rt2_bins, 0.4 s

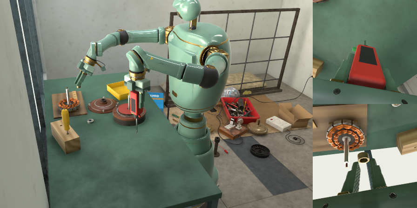R 689 -113 184, 55 7 -83, -10 100 1, 21. L 519 320 245, 1 0 -100, -40 92 0, 42. Base. Camera 931 1362 842, -39 -79 -47, -91 42 4

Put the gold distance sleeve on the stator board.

0 141 117 127 128 128 128 216 128 128 128 128 128 128 182 128 128 128
